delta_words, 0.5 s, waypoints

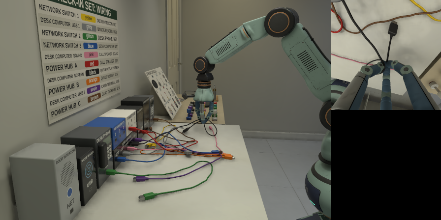R 171 318 1185, 0 100 -1, 32 0 95, 0, tips 0 -5 149, 7 5 148, -4 4 147. Base. Camera 381, 0 22 98, 100 1 0

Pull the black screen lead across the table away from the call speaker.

R right 31 down 35 near 7 tipaway 0 open 5t500515492i483489489m514491491 B500500500
